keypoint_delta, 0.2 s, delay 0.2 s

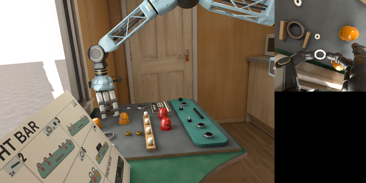R -186 320 899, -1 100 0, 37 0 -93, 32, tips 0 -29 157, 30 106 171, 0 26 160, -30 105 171. Base. Camera 381, -2 26 97, 100 9 0

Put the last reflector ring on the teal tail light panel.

R586474530518500489479500511t500503499i500499500m500496499r500500500 B500500500
